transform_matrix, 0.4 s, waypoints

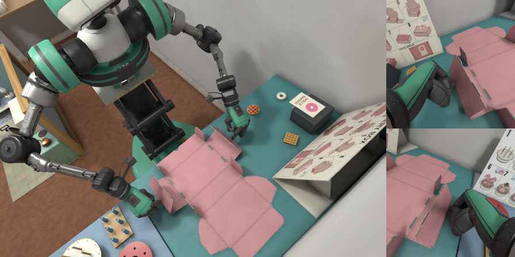R 538 -204 786, -1 35 -94, 100 4 0, 0, tips 21 44 80, 17 49 125, 6 43 74, -10 40 66, -22 39 60. L 522 186 788, 2 -36 -93, -100 -5 -1, 0, tips 21 -44 80, 17 -49 125, 6 -44 74, -10 -40 66, -22 -38 59. Camera 921 -145 1633, -53 23 -82, 60 78 -17
right matrix: -0.036 0.999 -0.012 0.538 0.935 0.037 0.353 -0.204 0.353 0.002 -0.936 0.786; gripper: 0.000; thumb: 0.021 0.044 0.080; index: 0.017 0.049 0.125; middle: 0.006 0.043 0.074; ring: -0.010 0.040 0.066; little: -0.022 0.039 0.060
left matrix: 0.040 -0.999 0.024 0.522 -0.934 -0.046 -0.356 0.186 0.356 -0.008 -0.934 0.788; gripper: 0.000; thumb: 0.021 -0.044 0.080; index: 0.017 -0.049 0.125; middle: 0.006 -0.044 0.074; ring: -0.010 -0.040 0.066; little: -0.022 -0.038 0.059

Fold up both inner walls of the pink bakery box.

right matrix: -0.034 0.999 -0.017 0.538 0.929 0.038 0.367 -0.200 0.368 -0.003 -0.930 0.788; thumb: 0.021 0.044 0.081; index: 0.017 0.047 0.124; middle: 0.006 0.043 0.075; ring: -0.010 0.041 0.066
left matrix: 0.042 -0.999 0.025 0.522 -0.927 -0.048 -0.372 0.182 0.373 -0.008 -0.928 0.789; index: 0.016 -0.049 0.125; middle: 0.006 -0.044 0.075; ring: -0.010 -0.040 0.067
